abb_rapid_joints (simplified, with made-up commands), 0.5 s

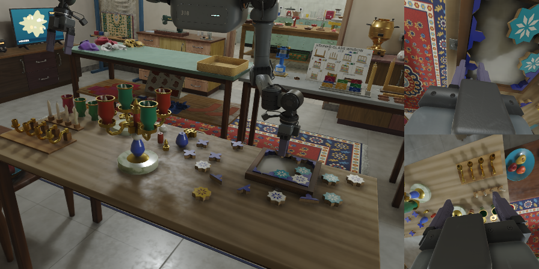R joints 109 92 -102 121 -82 -7 130, 404 -473 357, 31 -3 -95, -19 -98 -3, 94. L joints -15 1 19 107 60 -97 5, 266 429 47, 0 0 -100, 99 -12 0, 29. Torso joints 515. Base. Camera 1406 461 605, -86 -28 -42, -33 94 6
T_ROB_R: MoveAbsJ [108.8,91.6,-101.7,121.4,-81.6,-7.3,130.3], v10, fine, tool0;
T_ROB_R: g_MoveTo 94.0;
T_ROB_L: MoveAbsJ [-15.0,1.1,18.9,107.0,60.3,-96.5,5.1], v10, fine, tool0;
T_ROB_L: g_MoveTo 29.4;
Set_torso [515.1];
Set_base [0.0,0.0,0.0];

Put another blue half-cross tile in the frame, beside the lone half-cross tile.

T_ROB_L: MoveAbsJ [-13.8,-1.0,20.6,105.4,59.9,-94.4,3.2], v20, fine, tool0;
T_ROB_L: g_MoveTo 44.4;
